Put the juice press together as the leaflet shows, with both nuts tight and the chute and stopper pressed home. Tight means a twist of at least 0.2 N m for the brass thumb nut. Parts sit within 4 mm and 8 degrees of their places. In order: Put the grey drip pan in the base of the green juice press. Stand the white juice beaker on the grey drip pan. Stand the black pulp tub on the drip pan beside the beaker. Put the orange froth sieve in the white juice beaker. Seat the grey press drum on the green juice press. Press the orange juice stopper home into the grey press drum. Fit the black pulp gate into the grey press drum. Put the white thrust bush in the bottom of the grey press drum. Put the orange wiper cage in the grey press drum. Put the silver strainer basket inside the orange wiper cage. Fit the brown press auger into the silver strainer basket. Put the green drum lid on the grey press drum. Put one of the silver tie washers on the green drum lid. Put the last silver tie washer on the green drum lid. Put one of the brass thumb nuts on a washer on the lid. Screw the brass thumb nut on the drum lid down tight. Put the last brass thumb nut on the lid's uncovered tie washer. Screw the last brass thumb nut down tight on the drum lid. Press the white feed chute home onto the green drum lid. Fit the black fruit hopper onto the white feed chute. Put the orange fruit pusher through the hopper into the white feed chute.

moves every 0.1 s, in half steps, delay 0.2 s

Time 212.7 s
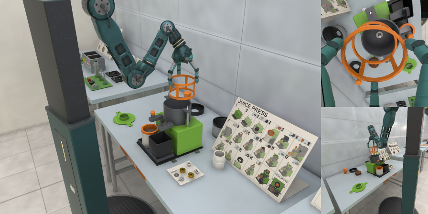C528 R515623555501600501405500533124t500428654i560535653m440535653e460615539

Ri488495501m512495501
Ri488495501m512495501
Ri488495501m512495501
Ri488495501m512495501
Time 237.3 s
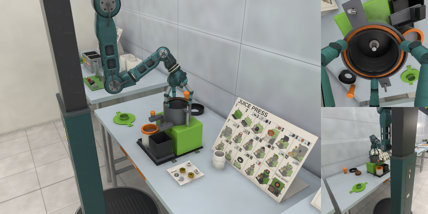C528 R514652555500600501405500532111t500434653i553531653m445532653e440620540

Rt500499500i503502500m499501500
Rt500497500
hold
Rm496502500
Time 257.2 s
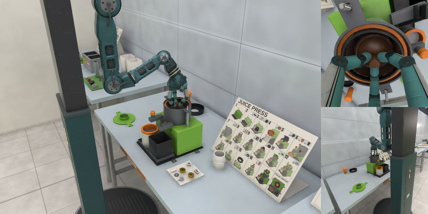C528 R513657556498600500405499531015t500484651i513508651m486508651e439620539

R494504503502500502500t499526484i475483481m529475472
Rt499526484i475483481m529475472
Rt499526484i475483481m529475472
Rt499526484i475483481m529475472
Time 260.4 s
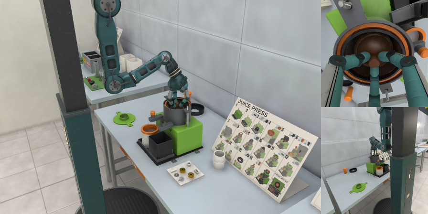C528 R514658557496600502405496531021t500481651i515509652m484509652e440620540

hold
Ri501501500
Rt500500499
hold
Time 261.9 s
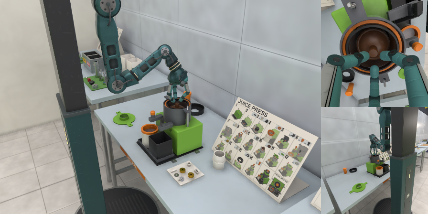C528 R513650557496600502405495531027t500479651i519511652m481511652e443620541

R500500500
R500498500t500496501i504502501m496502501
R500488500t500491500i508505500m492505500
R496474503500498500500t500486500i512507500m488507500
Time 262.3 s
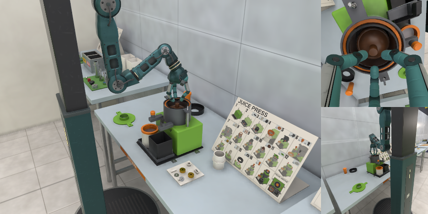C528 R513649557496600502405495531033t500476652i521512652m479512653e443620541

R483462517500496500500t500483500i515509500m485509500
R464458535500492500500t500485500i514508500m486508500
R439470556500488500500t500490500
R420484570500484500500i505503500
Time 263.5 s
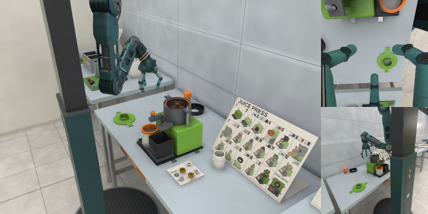C528 R473651590499600500400499500078t500453653i541524652m459524653e439620531

R438594559500486500500
R436592559500486502500
R434590559502486502500
R432588560502486500500
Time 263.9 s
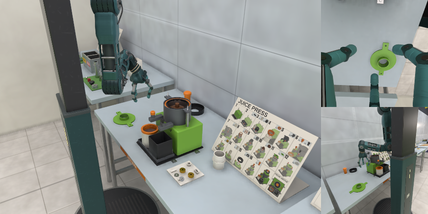C528 R460671602499600500401499489078t500453653i541524652m459524653e441620535

R428584558500486500500
R425582555500486502500
R427578546502488502500
R436570537502490500500
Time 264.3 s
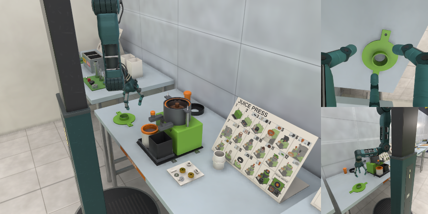C528 R444690614500600499402500478078t500453653i541524652m459524653e440620547

R456552525
R476532513500496502500
R491514504
R498504500
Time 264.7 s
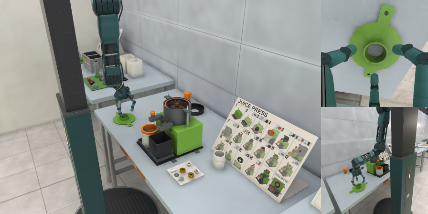C528 R434702620500600500404500473078t500453653i541524652m459524653e436618558

hold
hold
R500508500
R502518500
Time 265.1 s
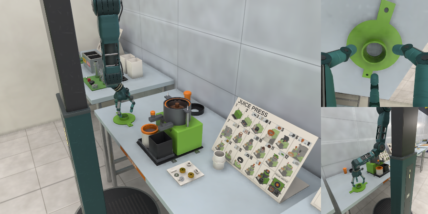C528 R434702620500600500404500473078t500453653i541524652m459524653e436618558

R502528500
R502534498
R500528500
R500518500
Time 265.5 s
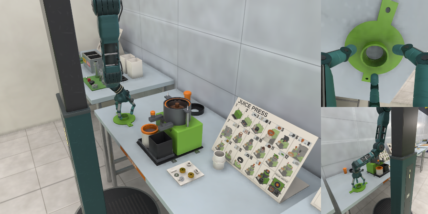C528 R434708620500600500404500473078t500453653i541524652m459524653e435618561

R500510500
hold
hold
hold
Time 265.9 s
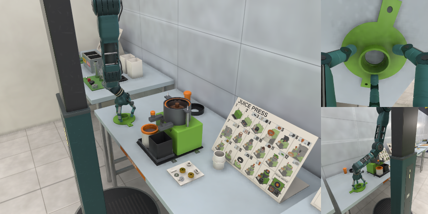C528 R434710620500600500404500473078t500453653i541524652m459524653e434617563

Rt500506500i495497500m505497500
Rt500511500i490494500m510494500
Rt500505500i496498500m504498500
Rt500508498i490494498m510494498
Rt500502500i498499500m502499500
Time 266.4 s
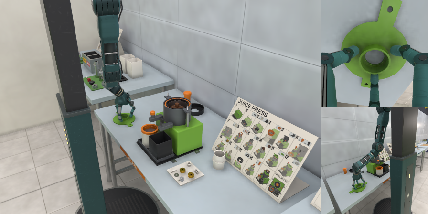C528 R434710620500600500404500473063t500461653i534520652m466520653e434617562

Rt500504499i495497499m505497499
Rt500513497i484491495m516491495
Rt500522492i473484488m527484488
Ri473484488m527484488
Rt500518494i476486490m524486490
Rt500516495i479488491m521488491
Rt500514495i480489492m520489492
Rt500513496i482490493m518490493
R500496500i483490494m517490494
R500494500
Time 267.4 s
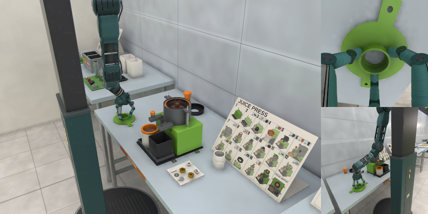C528 R434710620500600500404500473055t500465651i531518652m469518652e434617562

R500486500t500512497
R500476500
R500474498
R500478498
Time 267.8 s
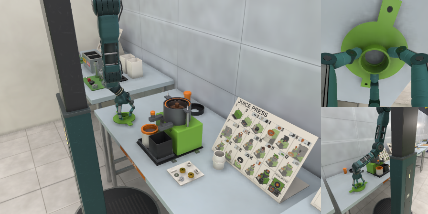C528 R434707620500600500404500473055t500464652i531518652m469518652e435618561

R500484500i484491494m516491494
hold
Rt500512497i484491495m516492495
Rt500511497m515492495
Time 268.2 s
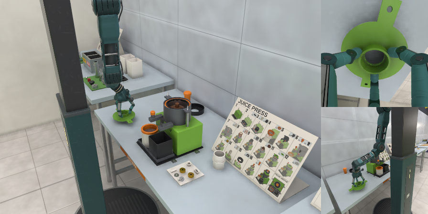C528 R434704620500600500404500473055t500464652i531518652m469518652e436618559

hold
Ri485492495m515492495 B500500503
B500500513
Rm514492495 B500500527
R498498500t500510497 B500500540
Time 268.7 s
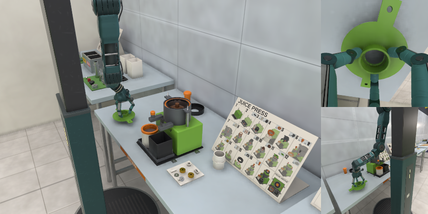C528 R433704620500600500404500471055t500464652i531518652m469518652e435618559

Ri486492495m514493495 B500500552
Rm514493495 B500500561
B500500569
B500500573
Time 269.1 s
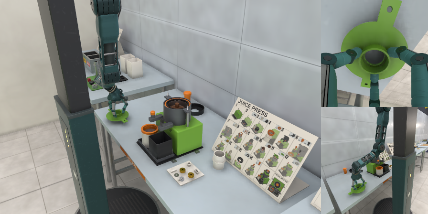C528 R419704621500600500409500458055t500464652i531518652m469518652e431618560

Rt500511497i485492495m515492495 B500500575
R498500500 B500500574
B500500570
B500500564
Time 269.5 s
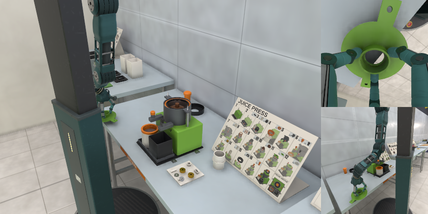C528 R399704617500600500421500439055t500464652i531518652m469518652e424618561

R502498500 B500500555
B500500545
B500500532
Ri485492495m515493495 B500500518
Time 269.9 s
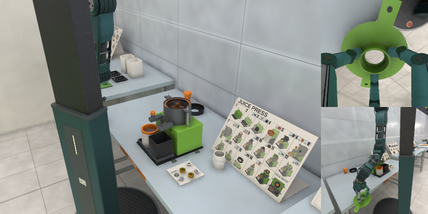C528 R385704612500600500433500426055t500464652i531518652m469518652e419618561

R502500501 B498500506
B491500500
B481500499
Ri485492495m514493495 B469500499
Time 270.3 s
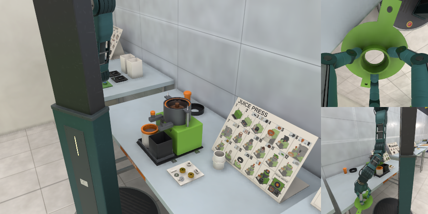C528 R382704610500600500435500424055t500464652i531518652m469518652e417618559

Ri485492495m515493495 B458500500
Ri485492495m515493495 B450500500
Ri485492495m515493495 B443500500
Ri485492495m515493495 B438500500
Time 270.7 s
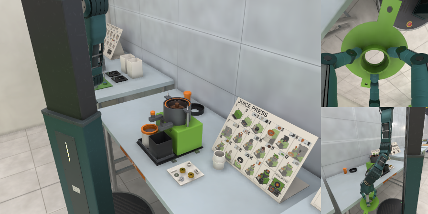C528 R374704595500600500435500424055t500464652i531518652m469518652e409618545

Ri485492495m515493495 B435500500
Ri485492495m515493495 B434500500
Ri485492495m515493495 B435500500
Ri485492495m515493495 B439500500
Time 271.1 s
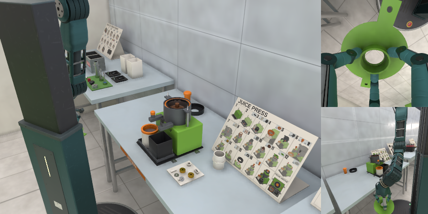C528 R360704570500600500435500424055t500464652i531518652m469518652e396618520

Ri485492495m515493495 B445500500
Ri485493495m515493495 B452500500
R503500503i485493495m515493495 B461500500
Ri485493495m515493495 B472500500
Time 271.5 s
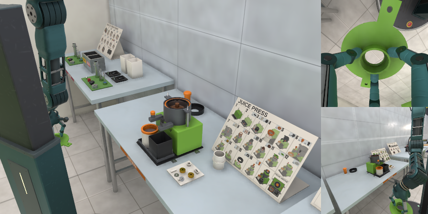C528 R348704549500600500435500424055t500464652i531518652m469518652e384618499

Ri485493495m515493495 B484500500
Ri485493495m515493495
Ri485493495m515493495
Ri485493495m515493495
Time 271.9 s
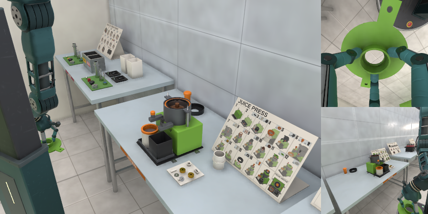C528 R344704541500600500435500424055t500464652i531518652m469518652e380618492

Ri485493495m515494495
Ri485493495m515494495
Ri485493495m515494495
Ri485493495m515494495
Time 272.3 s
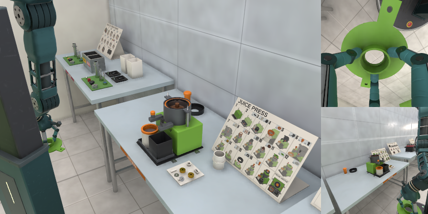C528 R344704542500600500435500424055t500464652i531518652m469518652e380618492

Ri485493495m515494495
Ri485493495m515494495
Ri485493495m515494495
R504496500i485493495m515494495
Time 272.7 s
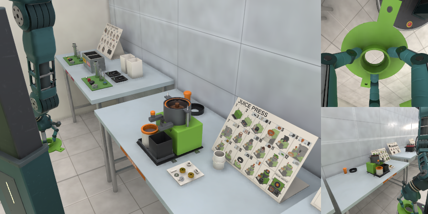C528 R344704542500600500435500424055t500464652i531518652m469518652e380618492

R517488505500502500500i485493495m515494495
R537480509500506500500i485493495m515494495
R564464519500508500500i485493495m515494495
R586452522500510500500i485493495m515494495
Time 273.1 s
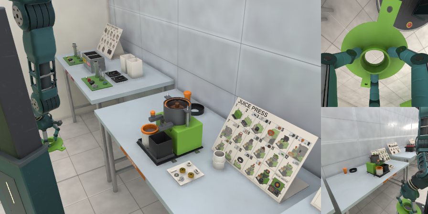C528 R348702543500600500434500425055t500464652i531518652m469518652e383619491

R598444520500512500500i485493495m515494495
R603442518501514498500i485493495m515494495
R601440517501514498500i485493495m515494495
R600440516501514498500i485493495m515494495
